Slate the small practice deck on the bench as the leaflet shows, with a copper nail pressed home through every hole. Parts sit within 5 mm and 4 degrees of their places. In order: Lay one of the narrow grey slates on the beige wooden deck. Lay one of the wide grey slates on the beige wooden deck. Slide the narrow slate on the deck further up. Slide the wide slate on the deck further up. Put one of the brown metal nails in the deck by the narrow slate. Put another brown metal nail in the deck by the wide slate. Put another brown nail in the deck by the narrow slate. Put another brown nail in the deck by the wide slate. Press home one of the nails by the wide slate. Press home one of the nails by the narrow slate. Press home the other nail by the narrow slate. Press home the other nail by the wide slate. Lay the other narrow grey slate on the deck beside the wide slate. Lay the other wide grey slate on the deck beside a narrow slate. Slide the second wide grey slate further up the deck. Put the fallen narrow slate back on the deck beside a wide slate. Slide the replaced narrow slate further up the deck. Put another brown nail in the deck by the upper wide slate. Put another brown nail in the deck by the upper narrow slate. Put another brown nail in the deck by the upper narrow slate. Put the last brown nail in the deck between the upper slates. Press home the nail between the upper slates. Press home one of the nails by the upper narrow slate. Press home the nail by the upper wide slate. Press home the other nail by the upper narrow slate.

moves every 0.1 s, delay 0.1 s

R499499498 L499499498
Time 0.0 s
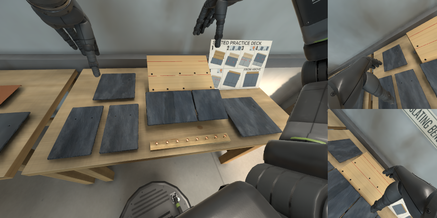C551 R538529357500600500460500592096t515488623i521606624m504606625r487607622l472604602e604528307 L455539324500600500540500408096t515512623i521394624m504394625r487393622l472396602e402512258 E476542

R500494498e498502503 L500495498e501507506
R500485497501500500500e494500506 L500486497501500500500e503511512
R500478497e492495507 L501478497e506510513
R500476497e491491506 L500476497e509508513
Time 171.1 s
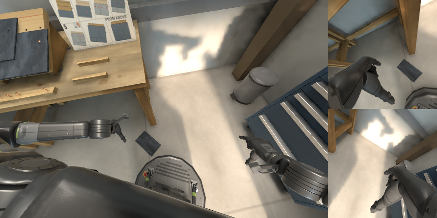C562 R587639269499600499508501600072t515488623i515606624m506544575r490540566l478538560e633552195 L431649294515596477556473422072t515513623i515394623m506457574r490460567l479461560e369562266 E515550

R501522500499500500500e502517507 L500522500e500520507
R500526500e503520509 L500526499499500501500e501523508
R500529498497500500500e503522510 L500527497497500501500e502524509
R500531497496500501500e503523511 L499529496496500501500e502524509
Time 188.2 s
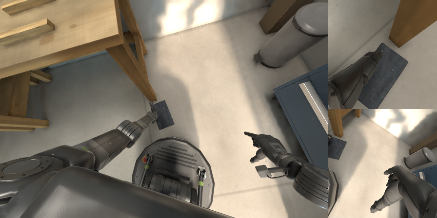C575 R579636238495598482505519598072t515488623i515606624m506544575r490540566l478538560e631537185 L466736301565571528576437485033t556396575i527357597m506340592r485352593l461377585e446617252 E515550

L504494499m499524525r496506507
L500492497m498526526r495506508
L497488494m498526525r495507507
L497485491505508495500m497527523r496504504e457503472
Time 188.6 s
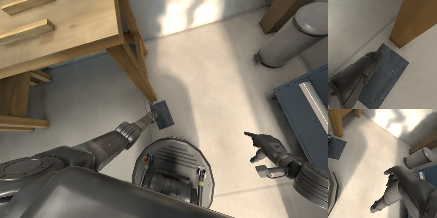C575 R579636238495598481505519598072t515488623i515606624m506544575r490540566l478538560e631537185 L464735300565571529576437485029t556396575i527357597m506349604r481357600l461377585e439619244 E515550

L499483487503504494500m498521514r501499498
L494482483501496495500m499497498r502496496
L493478481501491497500m500480485r502496496
L493475480500487498500m501477482
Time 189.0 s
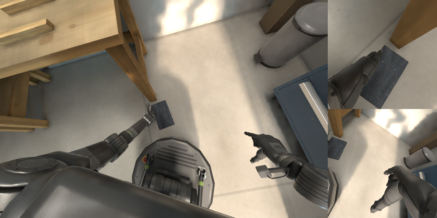C576 R579636238495598482505519598072t515488623i515606624m506544575r490540566l478538560e631537185 L463728295567568530574435481020t556396575i527357597m503366619r481357599l461377585e426619229 E515550

L494472479500484499500
L494470478501482499500m501494494
L493471478501481500500e506493452
L493474480501483500500e508492460
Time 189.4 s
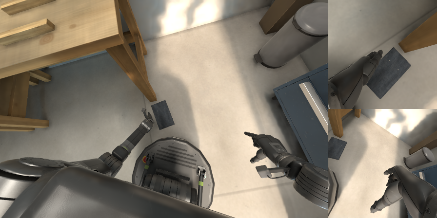C575 R579636238495598482505519598072t515488623i515606624m506544575r490540566l478538560e631537185 L460716286560567544575434498030t556396575i527357597m504347602r482355598l461377585e426617209 E515550

L494480485501487500500m500500499e508493471
L496487490500491500500m500501500
L498494495500495500500
hold
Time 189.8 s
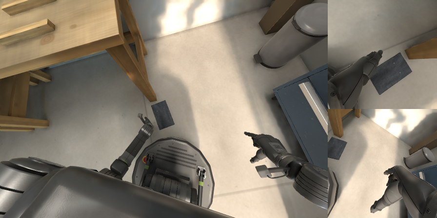C575 R579636238496598482505519598072t515488623i515606624m506544575r490540566l478538560e631537185 L458710281552567553575434510030t556396575i527357597m505347602r482355598l461377585e428615201 E515550

hold
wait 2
Ri501500500m500500506r500499502
Ri503500500m499506525r500497515l501498508
Ri505500501m498531545r498515544l500504531
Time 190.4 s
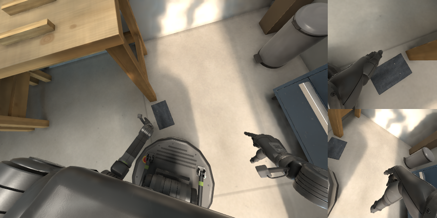C575 R579636238495598482505519598072t515488623i515606624m506543576r490540566l478538560e631537185 L458709281551567554575434511029t556396575i527357597m505347602r482355598l461377585e429615200 E515550

Ri505500500m498555542r495552553l496531547
Ri502500500m499550524r498566537l491561534
Ri501501500m499531506r500545512l491557513
Rm500515500r501523499l499534496
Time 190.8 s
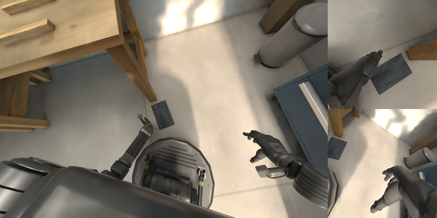C575 R579636238495598482505519598096t515488623i520602625m504596626r487593624l472580609e631537185 L458709281551567554575434511029t556396575i527357597m505347602r482355598l461377585e429615200 E515550

Rr500509498l501514494
R499499502t500503501i500495501m500496499r500498499l502490504 L500500500500499499500
R498500507t500509501i500489501m500489499r500490499l501495503 L499501499499495497500
R497501513t500511501i500485501m500489500r500488500l501494503 L499503497499491494500
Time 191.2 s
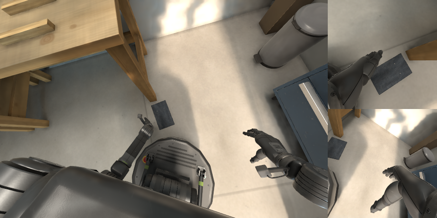C575 R579636238495598482505519598096t515489623i521605625m504604626r487604622l472600605e631537185 L458709281551567554574434511029t556396575i527357597m505347602r482355598l461377585e429615200 E515550

R497502518501499501500t500512500i500488500m500488500r500488500l501496501 L498505496498487491500
R495502521502498501500t500511500i500489500m500488500r500488500l500491501 L497506496498485490500
R494502524502498501500t500512500i500489500m500488500r500488500l500489501 L498506496498484490500
R493504525502498501500t500512500i500490500m500490500r500494500l500494500 L498506495498484490500
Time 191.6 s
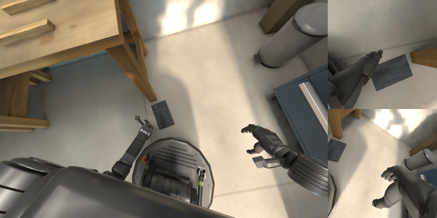C575 R577638245495598483503518598070t515503624i521587625m504588625r488588622l473589609e631545186 L457711280548563561563427525029t556396575i527357597m505347602r482355598l461377585e431615199 E515550

R491505526503498501500t500510500i500495500m500495500r500495500l500495500 L498505495498484489500e501501500
R487506523503497501500t500503500i500497500m500496500r500496500 L498506495497485489500
R483507519504497501500t500499500i500499500m500499500r500497500l500498500 L498505496497485490500
R480508516505497502500t500508499i500494499m500497499 L498505497498484490500
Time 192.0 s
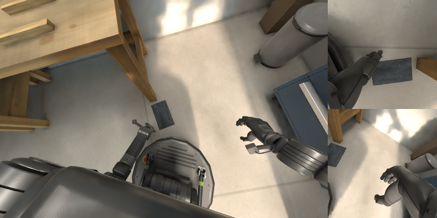C575 R574640256494599485500515599049t515515624i521578626m504579625r488579622l473580609e630557188 L456714278542558570543420540029t556396575i527357597m505347602r482355598l461377585e432615198 E515550

R477509513505496502500t500502500i500499500m500499500 L499506496498484490500e512501498
R476509511504496502500i500501500m500501500 L499506496498484490500e511501499
R477509511504496502500m500501500 L499505496498485490500e507500500
R477509512505496502500 L498505497498485489500
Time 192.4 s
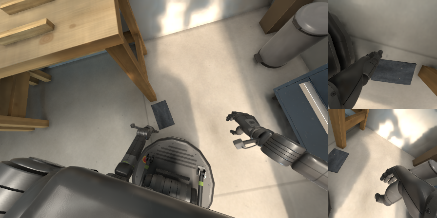C576 R564644262491599491494508599044t515517624i521576625m504577625r488578622l473580609e626569191 L455716277533555577520416551029t556396575i527357597m505347602r482355598l461377585e436615198 E515550

R477509513505496502500 L498505497497484489500
R478510514504496503500m500500501 L498506496497484490500
R479509515504496502500e489521512 L499505496498484490500
R478509515504497502500 L499505496498485490500e495501502
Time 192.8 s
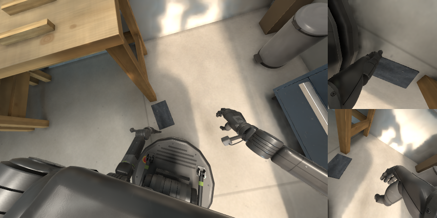C575 R555649268488599497488502599046t515516624i521578625m504578625r488578622l473580609e621580194 L455719276522553582495417556029t556396575i527357597m505347602r482355598l461377585e437615199 E515550

R478509514504497502500 L499505496498485490500e492501503
R478510514503497502500 L498505496498485490500
R478510514503497501500 L498505496498484489500
R478510513503498501500 L499505497498485490500
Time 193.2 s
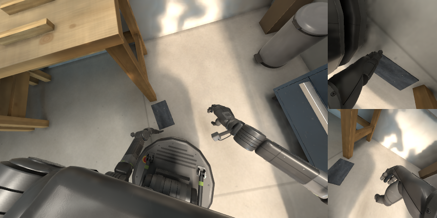C576 R546653274485599501483496598046t515516624i521578625m504578626r488578622l473580609e615589199 L454721274511553584470421554029t556396575i527357597m505347602r482355598l461377585e435615199 E515550

R476511511503498501500 L499506498498486491500
R477511510502498501500 L499508499498489493500
R476511509502498501500 L499511500499493494500
R476511509502499501500 L499513501499495496500
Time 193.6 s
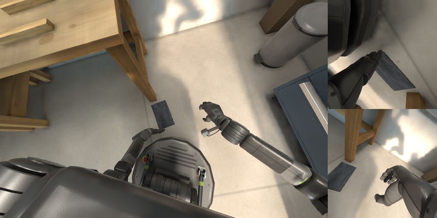C576 R536658280484599504480493598046t515516624i521578625m504578626r488578622l473580609e608597203 L453724273501555583449428548029t556396575i527357597m505347602r482355598l461377585e434616202 E515550

R476511507502499501500 L499514500
R476512507e481514510 L500514501
R476512508501499501500 L498515502
R476511509502499501500 L498514503
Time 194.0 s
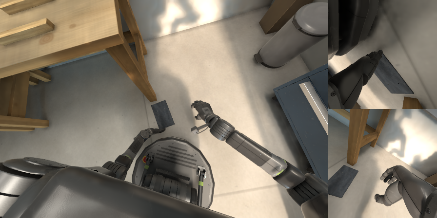C576 R526664283482598506478490597046t515516624i521578625m504578626r488578622l473580609e599604206 L453730273499556583445431546029t556396575i527357597m505347602r482355598l461377585e432618209 E515550

R475511508502498501500 L498510505
R476512507 L498505506
R476512507502499501500 L496501509
R476512507502499501500 L495500509500501500500
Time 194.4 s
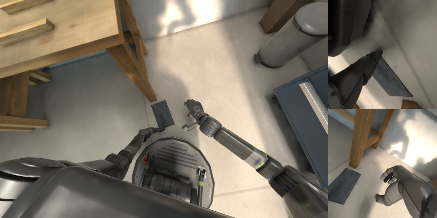C576 R514670287481598508476488596046t515516624i521578625m504578626r488578622l473580609e588611211 L451735276499556583445431546030t556396575i526356596m505347602r482355598l461377585e434619217 E515550

R476512508502499501500 L493499512501502500500
R476511508 L491498513501502501500m500501502
R476511508501499500500e478506510 L490498514502502501500i502504505m501501502
R476511508502498501500e479505511 L492498513502503501500
